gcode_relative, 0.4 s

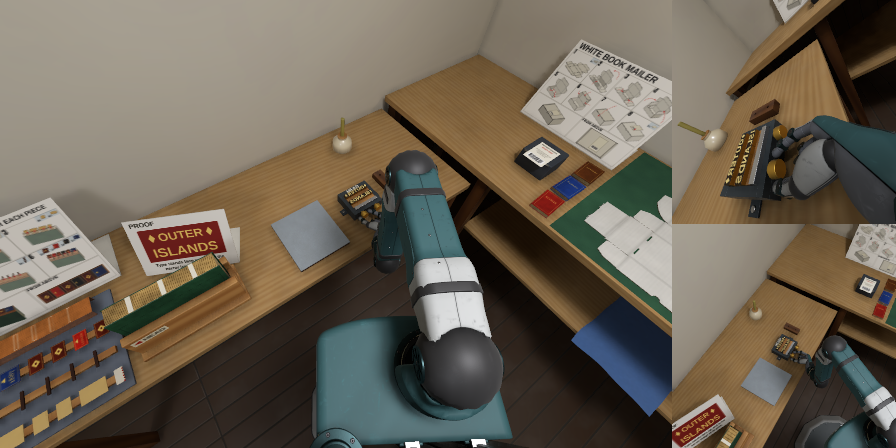R 597 41 34, 76 60 -23, 49 -77 -41, 13, tips 4 27 124, 27 65 125, 7 45 70. Base. Head -2 58. Camera 9 171 923, 53 -2 -85, -3 -100 0

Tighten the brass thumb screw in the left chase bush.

G91 G1 X0.0 Y0.0 Z0.0 A0.0 B0.0 C0.0 S0.1
M100 (thumb) 10.8 14.3 -1.2
M100 (index) -7.3 -15.0 -3.4
